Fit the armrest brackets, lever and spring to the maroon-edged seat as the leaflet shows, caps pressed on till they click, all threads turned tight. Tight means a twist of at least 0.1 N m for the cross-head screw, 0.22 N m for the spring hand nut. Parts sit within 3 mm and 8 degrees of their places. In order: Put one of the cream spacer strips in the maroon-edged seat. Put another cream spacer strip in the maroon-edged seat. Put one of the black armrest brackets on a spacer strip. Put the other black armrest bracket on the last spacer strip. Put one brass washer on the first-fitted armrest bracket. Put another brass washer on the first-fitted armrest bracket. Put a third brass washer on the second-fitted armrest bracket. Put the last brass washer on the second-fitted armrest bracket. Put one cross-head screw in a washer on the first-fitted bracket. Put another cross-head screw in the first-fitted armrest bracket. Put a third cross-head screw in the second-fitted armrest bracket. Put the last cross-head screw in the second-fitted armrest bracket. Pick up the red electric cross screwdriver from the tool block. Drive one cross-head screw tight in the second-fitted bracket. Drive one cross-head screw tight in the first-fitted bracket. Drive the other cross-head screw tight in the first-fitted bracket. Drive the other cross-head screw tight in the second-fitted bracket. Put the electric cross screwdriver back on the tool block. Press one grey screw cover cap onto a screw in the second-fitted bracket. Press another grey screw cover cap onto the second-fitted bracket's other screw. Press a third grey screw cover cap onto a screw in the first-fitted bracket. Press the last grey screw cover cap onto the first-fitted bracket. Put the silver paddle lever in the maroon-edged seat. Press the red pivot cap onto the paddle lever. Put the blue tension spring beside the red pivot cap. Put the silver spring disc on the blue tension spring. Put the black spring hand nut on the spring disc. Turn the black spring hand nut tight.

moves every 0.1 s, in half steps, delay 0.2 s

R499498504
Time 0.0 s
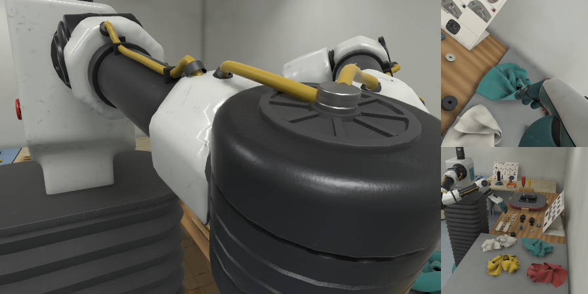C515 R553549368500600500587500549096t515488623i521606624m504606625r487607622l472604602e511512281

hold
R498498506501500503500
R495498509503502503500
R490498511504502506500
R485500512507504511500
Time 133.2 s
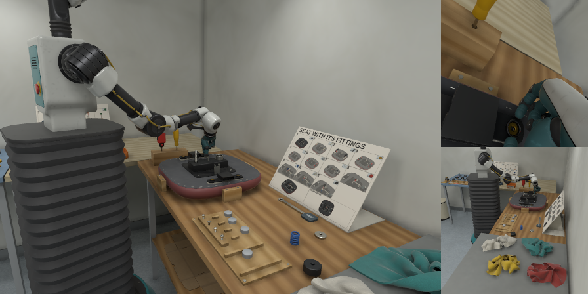C515 R482603602500600500480500598014t517526607i517567608m506544570r490540562l478540557e430549527

R498478499r500500502
R498482499r500500502
hold
hold
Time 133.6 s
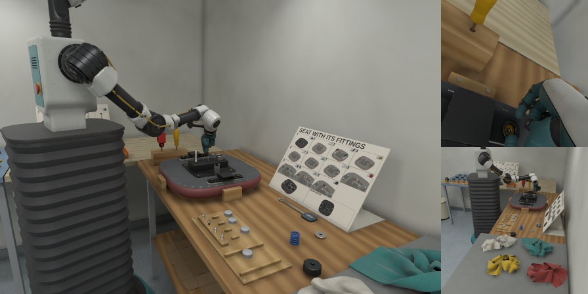C515 R482600602500600500480500598013t517527606i517566608m506543574r490540564l478539559e430549528

hold
hold
Rt501498504i500504506m499500505
Rt501488514i500516516m499502521
Rt500475518i503530517m499523542
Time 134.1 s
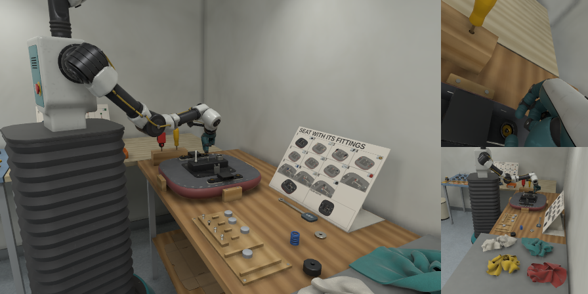C515 R482600602500600500480500598014t517527607i517568609m506543575r490540565l478539559e430548528

Rt499467511i504531508m500555543
Rt499475503i505517501m501553527
Rt498487498i504508498m501536507
Rt498494499m501516500
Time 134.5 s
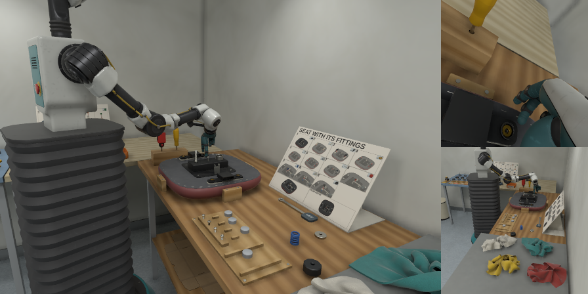C515 R482600602500600500480500598088t517493624i521603625m506590626r490540565l478539559e430548528

hold
hold
R498484489t500509501i501497499m500495499
R501470475500498500500t500511502i501491500m500489500
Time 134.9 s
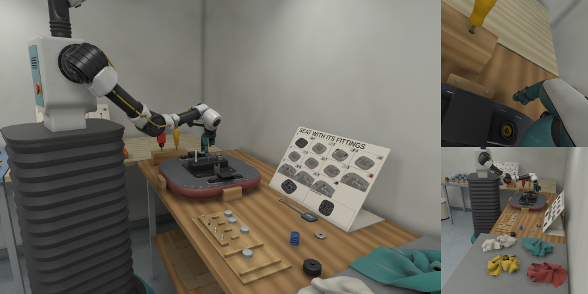C515 R482600602500600500480500598096t515488623i523601626m506606626r490540565l478539559e430548528

R505458444500494500500t500514501i500490500m500488500
R509456416500492500500t500511500i500489500m500488500
R514456397500492500500t500509500i500490500m500488500
R514460390500490500500t500510500i500490500m500488500
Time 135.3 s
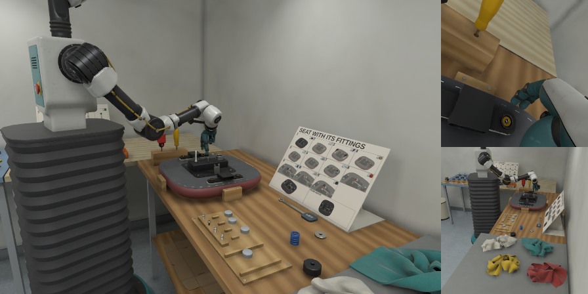C515 R483593592500600500477500597072t515504625i524590626m506592625r490540565l478539559e429554522

R515468388497488501500t500511500i500489500m500488500
R516476385497488501500t500509500i500489500m500488500
R517484383499490502500t500509500i500488500m500488500
R517490383499490502500t500509500i500488500m500488500
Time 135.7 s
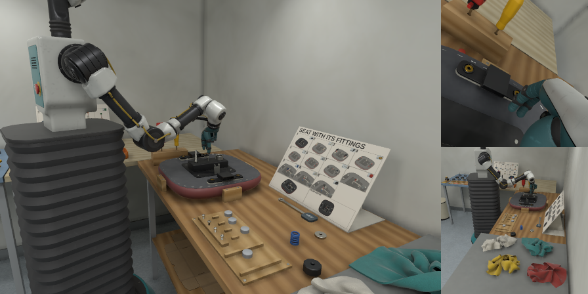C515 R486586569501600500470500595045t515516625i524576626m506576625r490540565l478539559e434561506

R517494383499490502500t500510500i500493500m500494500
R517496383500488500500t500501499m500499499
R516500385500488500500t500506499i500496499m500496499r500501499l501500499
R514502384497490501500t500504500i500499500m500498500r500500501l501500500
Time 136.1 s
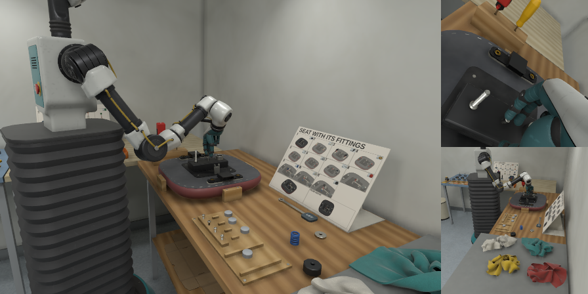C515 R490586545500600501463500593026t515525625i524565626m506566625r490540565l478539559e441563481

R514508384499490502500t500504499i500498499m500499500r500500501
R516512385500490500500t500508498i499497499m500497499r500500498l500500498
R515514386500490500500t500501500i500501500m500500501r500501500l500499500
R515516386500490500500t500499501m500501501r500500501l500500501
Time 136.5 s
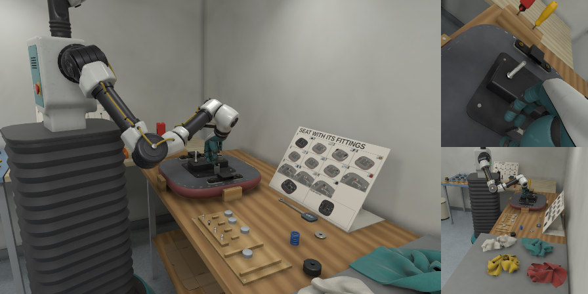C515 R493588521500600500456500590017t515531623i523562625m506564625r490540565l479539559e446555453

R515516386499490502500t500497501
R517516387499490502500
R517518387500490500500
R515518386500490500500
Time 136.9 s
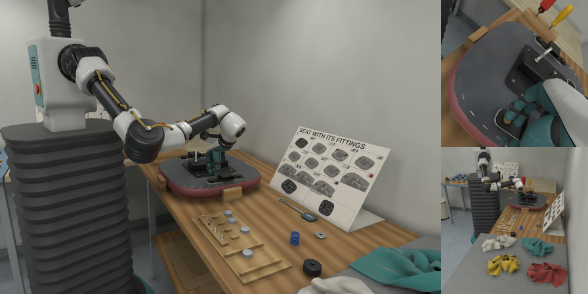C515 R497591498500600500449500586019t515530624i524564625m506564626r490540566l479539560e449540431

R515518386500490500500
R515516386498490499500
R517516389498490499500
R517516387500490500500
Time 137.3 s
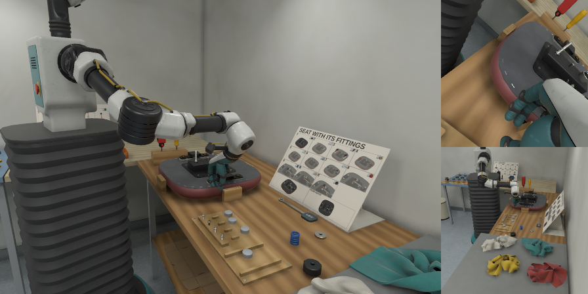C515 R500596474500600500443500582020t515530624i524564625m506565626r490540566l479539560e450524420

R515518386500490500500
R514516386498488499500
R514516390497488501500
R513514398497490501500
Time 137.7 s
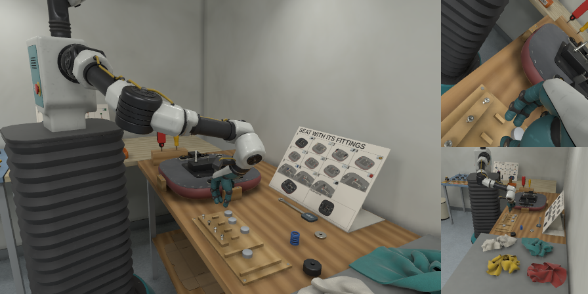C515 R504600450501600500438500578020t515530624i524564625m506565626r490540566l479539560e450520419

R507512422499492502500
R504508448
R499502478
R498498495
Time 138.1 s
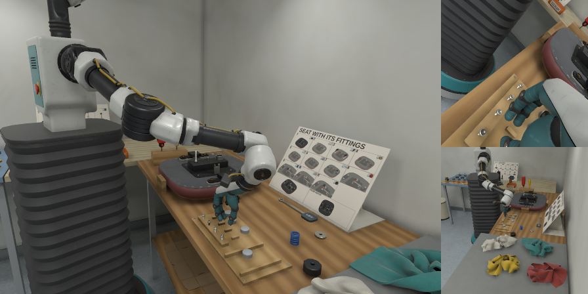C515 R507603433500600501433499575020t515530624i524564625m506565626r490540566l479539560e452526424

hold
hold
hold
hold
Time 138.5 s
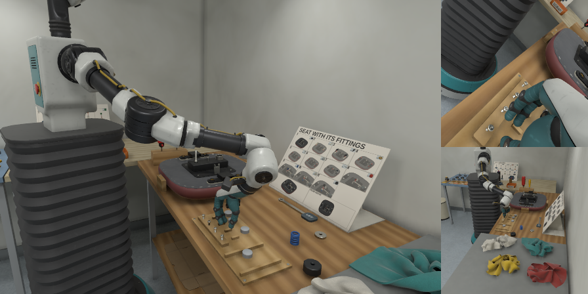C515 R507603432500600500433500575020t515530624i524564625m506565626r490540566l479539560e453527425

hold
R494494504
hold
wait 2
R488504498
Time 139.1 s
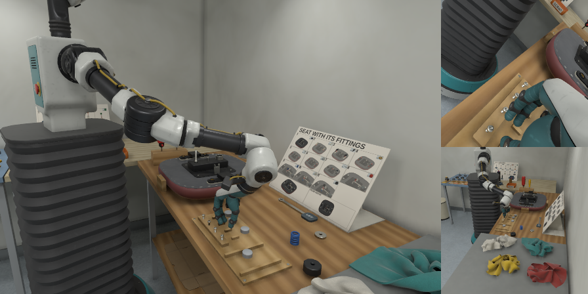C515 R507603432500600500433500574020t515530624i524564625m506565626r490540566l479539560e452526424

R479516493
R478526490
R483532494
R490530498
R495522502499498497500
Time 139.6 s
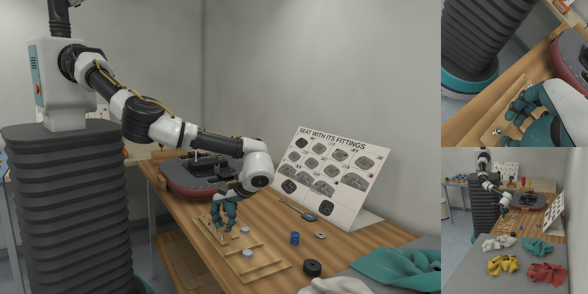C515 R504607431500600500433500575020t515530624i524564625m506565626r490540566l479539560e451529424

R497510503
hold
hold
hold
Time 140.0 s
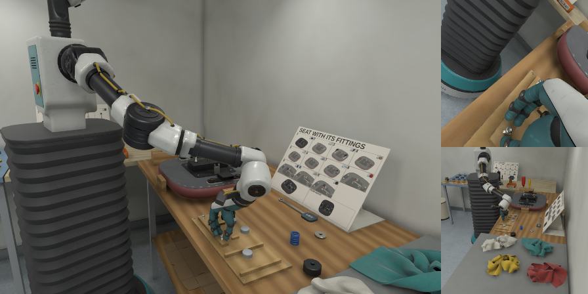C515 R503612430501600500433500574020t515530624i524564625m506565626r490540566l479539560e451532426

Rt500505500i500495500m500494499
hold
Ri500495500m500495500
Rt500504500i500495500m500496500
Ri500495500m500496500
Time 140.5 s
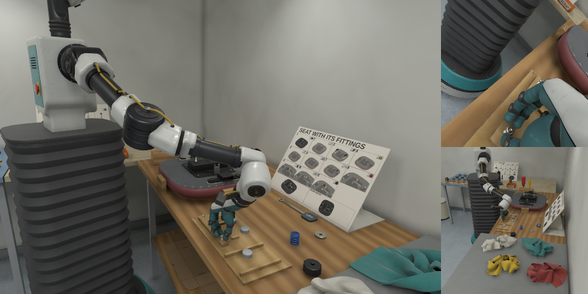C515 R503612430501600500433501574011t515534624i524560625m506559625r490540566l479539560e451531426

Rt500504500i500494500m500495500
Rt500499500i500499500m500495500
Rt500502499i499498499m500500499
Rt500506498i499497499m500500499r500500498l500500498
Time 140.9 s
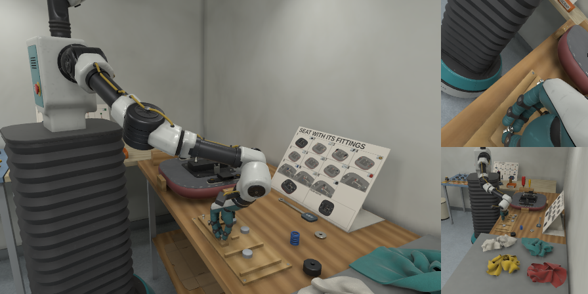C515 R503612430501600500433501574004t515536625i524555626m506555626r490540566l479539560e451531426

Rr500500497
R495488502r500500497l500500497
R495476502t501504499m500498499r500500497
R497462509r500501498l500501498
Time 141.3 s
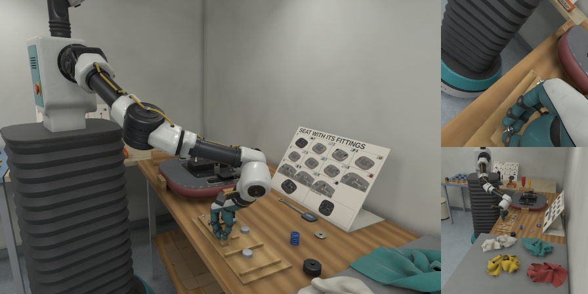C515 R503612430501600500433501574003t515537624i524555626m506555625r490540564l479539558e451531426

R495452526r500501498
R489452554
R485460582
R483468600
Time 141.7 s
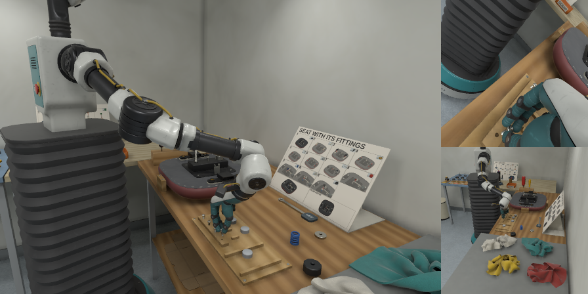C515 R503605434501600499433501574003t515537624i524555626m507555625r490541561l478540556e450522419

R483474607
R483476607
R482478608502502501500
R483480607
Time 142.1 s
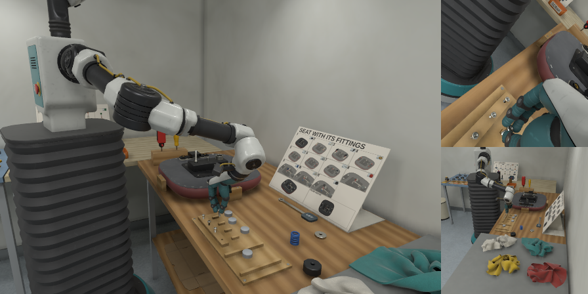C515 R500600453501600499433501574003t515537624i524555626m507555625r490541561l478540555e450519418

R485480605502500501500
R485480607
R485480607
R485480607
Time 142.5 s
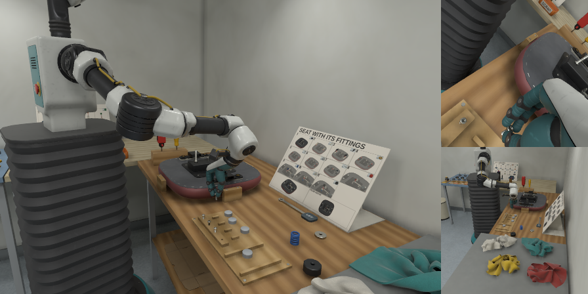C515 R498596475500600500433500574003t515537624i524555626m507555625r490541561l478540555e449530424

R485480607
R484482605
R485482601
R487488584
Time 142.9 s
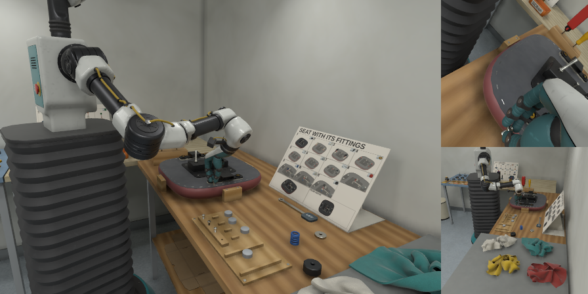C515 R495592497500600500433500574003t515537624i524555626m507555625r490541561l478540555e449545438

R490502556
R494510528
R497506509
hold
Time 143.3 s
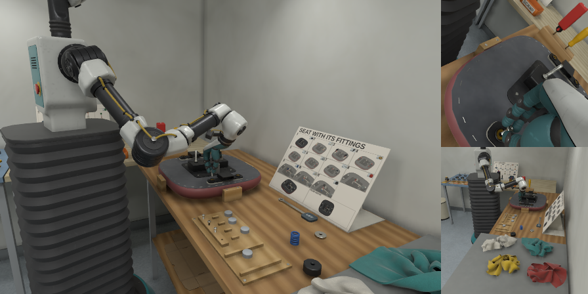C515 R493592512500600500433500574003t515537624i524555626m507555625r490541561l478540555e448554452

hold
hold
hold
hold
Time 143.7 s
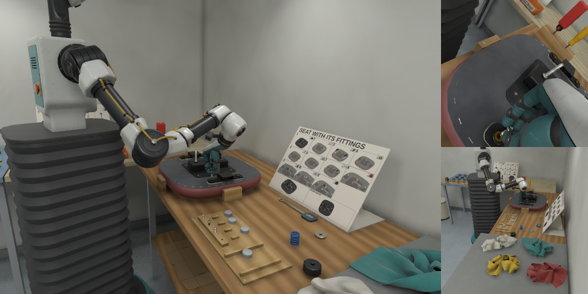C515 R493593512500600500433500574003t515537624i524555626m507555625r490541561l478540555e448554452

R500498500
hold
hold
R498498499
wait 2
R498498499501500503500
R501500498502500507500
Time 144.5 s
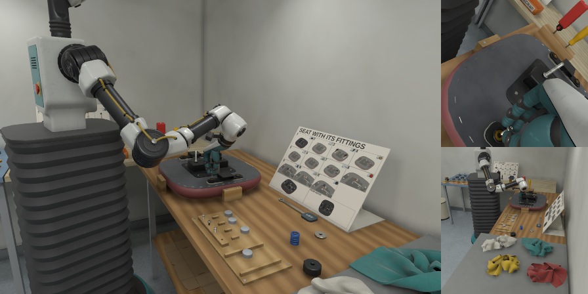C515 R493593512500600500433500574003t515537624i524555626m507555625r490541561l478540555e448554452

R503500497503500510500
R503500497504500512500
R503500497503500510500
R501500496503500510500
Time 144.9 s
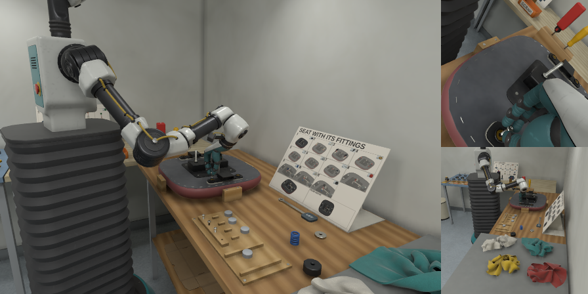C515 R494593511495600502433495574003t515537624i524555626m507555625r490541561l478540555e449553453

R500502500
R499504502
R496504505
R496502505
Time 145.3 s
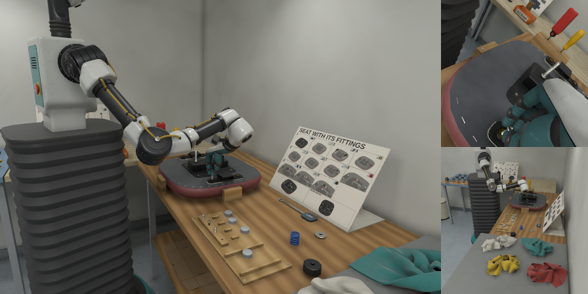C515 R494594511489599504434490574003t515537624i524555626m507555625r490541561l478540555e450553454

R497502503
R499502502
R499502502
R497500501
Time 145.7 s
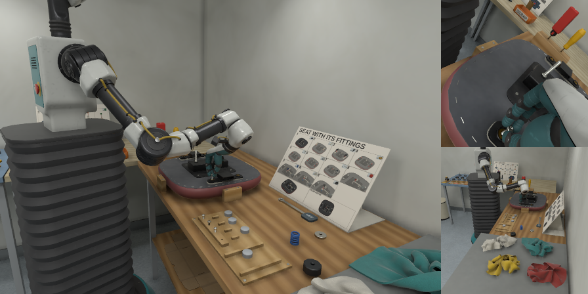C515 R494596512489599504434490574003t515537624i524555626m507555625r490541561l478540555e450553455

hold
R497498501
R497498501
hold
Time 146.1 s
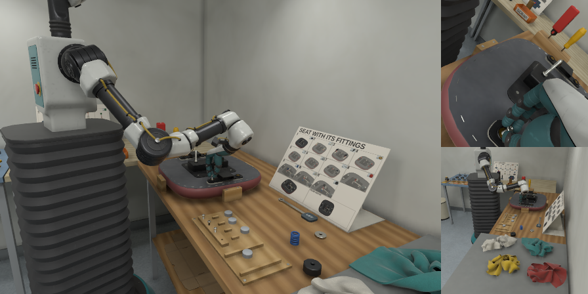C515 R494596512490599504434490574003t515537624i524555626m507555625r490541561l478540555e449554456

hold
R497500501
R497504501
R497506501
R498504499
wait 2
